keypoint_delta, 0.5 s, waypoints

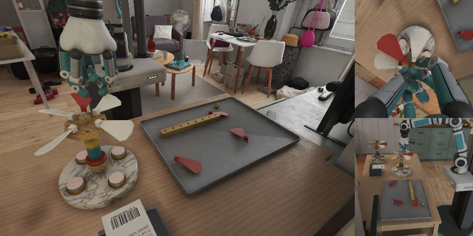R -181 190 382, -10 99 -7, 49 -1 -87, 25, tips 0 29 98, 18 -6 147, 5 -15 115, -4 -17 113, -17 -6 147. Base. Camera 431, 2 56 83, 100 -3 0

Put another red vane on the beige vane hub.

R669547554526506494520495479t500499502i499500499m483498480r517499482l500500499
